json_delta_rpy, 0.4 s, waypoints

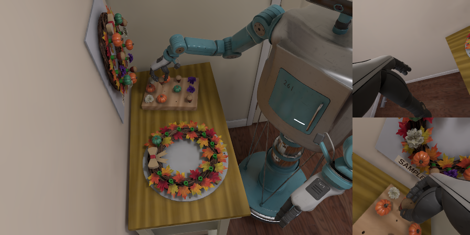R 369 -569 178, 0 0 -100, 76 -65 0, 27, tips 15 26 124, 21 67 125, 4 68 125. L 422 250 357, 0 0 -100, -100 0 0, 96, tips 15 12 123, 21 -106 124, 4 -106 125. Base. Camera 743 291 1046, -27 -55 -79, -83 55 -10

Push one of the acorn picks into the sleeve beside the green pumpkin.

{"right": {"position": {"x": 52.9, "y": 93.3, "z": 4.1}, "rotation": {"roll": 0.5, "pitch": -0.2, "yaw": 14.0}, "grip": 0.12, "thumb": {"thumb_x": -0.1, "thumb_y": 8.0, "thumb_z": -1.0}, "index": {"index_x": 0.2, "index_y": -5.9, "index_z": -1.1}, "middle": {"middle_x": 0.0, "middle_y": -4.0, "middle_z": -1.3}}, "left": {"position": {"x": 0.1, "y": 0.0, "z": 0.0}}, "base": {"forward": 0.1, "left": 0.0, "turn_left": 0.0}}
